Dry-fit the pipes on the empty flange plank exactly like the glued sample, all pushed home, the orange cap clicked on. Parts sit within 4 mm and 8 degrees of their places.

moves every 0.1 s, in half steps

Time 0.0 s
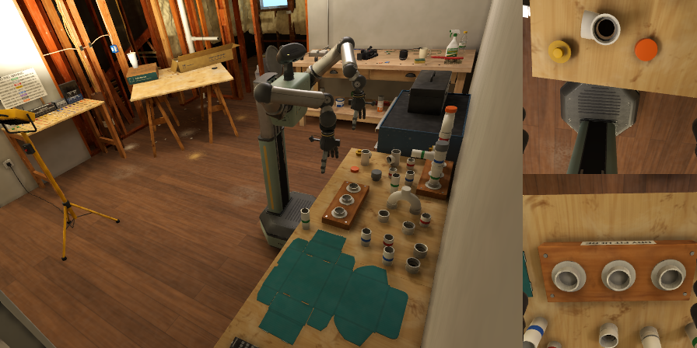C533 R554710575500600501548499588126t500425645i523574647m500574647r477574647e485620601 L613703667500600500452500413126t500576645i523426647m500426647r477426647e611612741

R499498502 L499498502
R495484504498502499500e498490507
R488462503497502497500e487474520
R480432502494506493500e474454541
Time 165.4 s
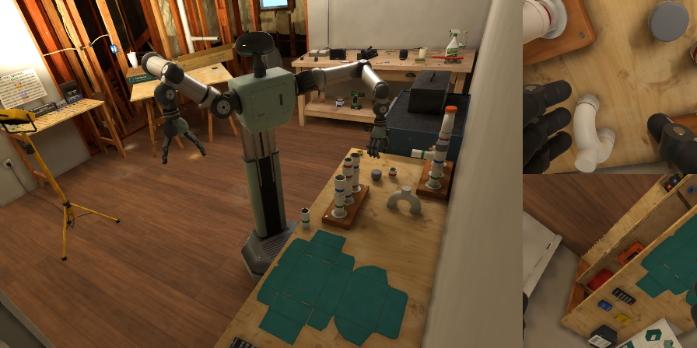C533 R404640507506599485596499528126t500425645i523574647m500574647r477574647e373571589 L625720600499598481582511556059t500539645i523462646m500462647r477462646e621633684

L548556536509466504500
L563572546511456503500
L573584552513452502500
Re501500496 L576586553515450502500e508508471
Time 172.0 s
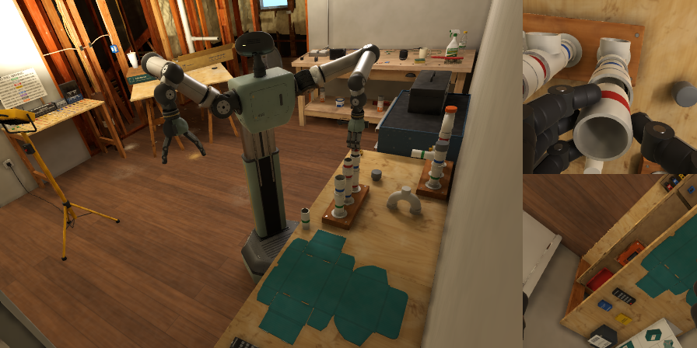C533 R404640507506599485596499528126t500425645i523574647m500574647r477574647e373571590 L591698591497600496552505585035t500523644i523484644m500470647r477480645e622608658

L499506502499500498500
R501498502 L499510502
L499510504
L499510504
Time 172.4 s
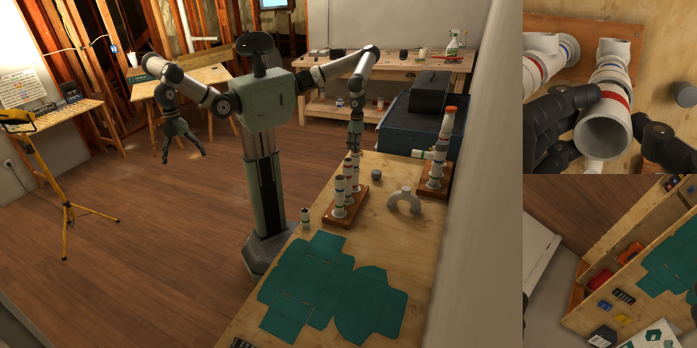C533 R404640507506599485596499528126t500425645i523574647m500574647r477574647e373571589 L591700591498600496552505585035t500523644i523484644m500470647r477480645e622609658

L499510502
L501510502
L501510502
L499510502
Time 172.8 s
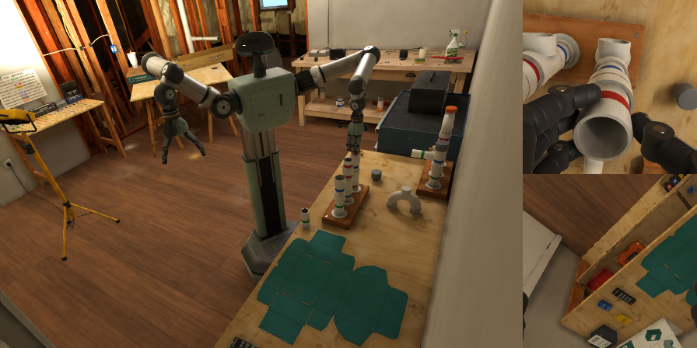C533 R404640507506599485596499528126t500425645i523574647m500574647r477574647e373571589 L591703591498600496552505585035t500523644i523484644m500470647r477480645e622610657

L499510502
L499510502e498496492
L501510502
L501508502
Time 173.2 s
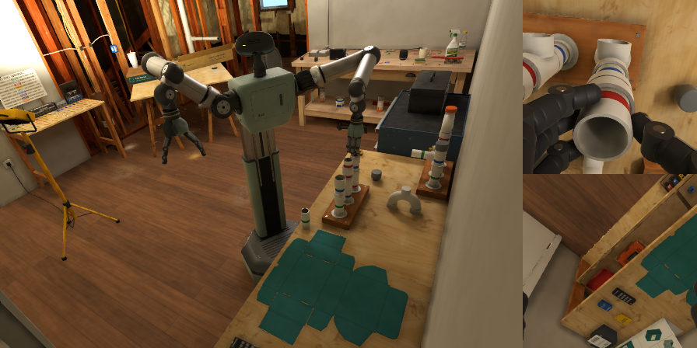C533 R404640507506599485596499528126t500425645i523574647m500574647r477574647e373571589 L591705591498600496552505585035t500523644i523484644m500470647r477480645e622610656

L499506502
hold
hold
Lt500481493i500502499m500520494r500509497
L501502502502500499500t500491497i500501500m500512497r500504499
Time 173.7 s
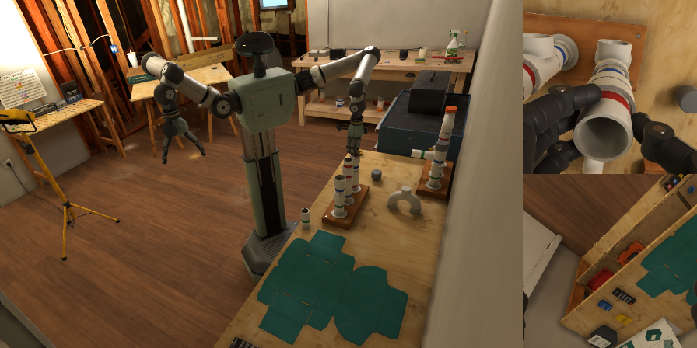C533 R404640507506599485596499528126t500425645i523574647m500574647r477574647e373571589 L590706591498600495552505585035t500523644i523484644m500470647r477480645e622610656

Lt500501500i500500501m500501500r500500501
L499500502i500499500m500499500r500499500
hold
Lt500500499i500498500m500499500r500499500
Lt500501500i500498500m500499500r500498500
Lt500505500i500492501m500495500r500493500
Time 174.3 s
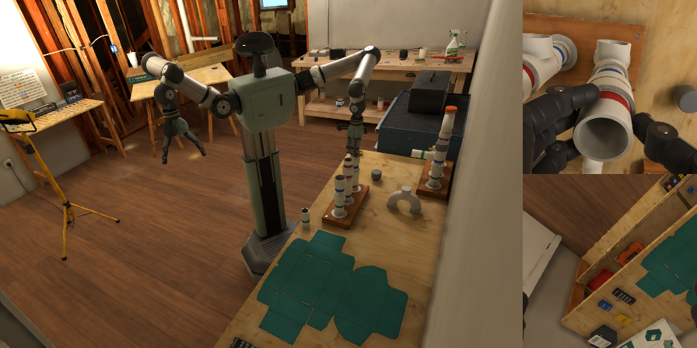C533 R404640507506599485596499528126t500425645i523574647m500574647r477574647e373571589 L590706591498600496552504585040t500525644i523483644m500468647r477478646e622610655

Lt500508500i500485501m500494499r500490500
Lt500508501i500486502m500497500r500491501
Lt500505501i500491502m500500499r500495501
Li500497501m500503500
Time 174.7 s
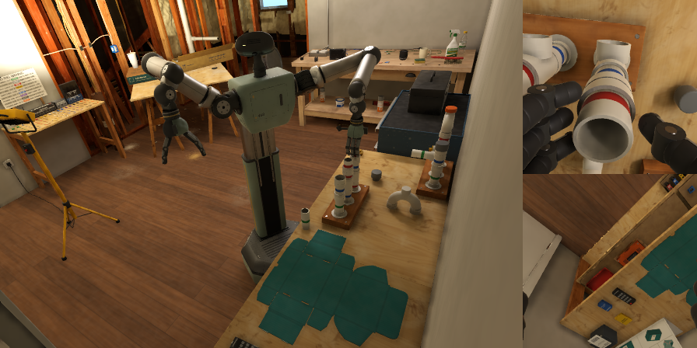C533 R404640507506599485596499528126t500425645i523574647m500574647r477574647e373571589 L590706591498600496552504585051t500532644i523470646m500464647r477469646e622610655

Lt500502500i500498500r500499500
L501482502t500505500i500495500m500498500r500496500
L501456502t500505500r500495500
L501420502
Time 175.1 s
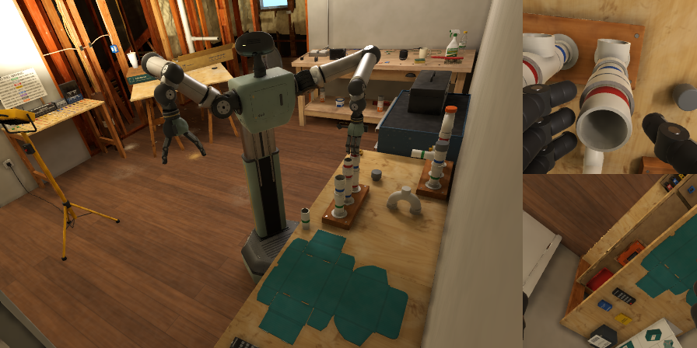C533 R404640507506599485596499528126t500425645i523574647m500574647r477574647e373571589 L591702591498600496552504585054t500536645i523465647m500464647r477466647e622609657

L505388503t500501500i500499500m500501500r500499500e488460522
L532412503t500503500i500497500m500498500r500497500
L572470504502500499500t500507500i500494500m500495500r500494500
L593538507t500509500i500491500m500491500r500491500
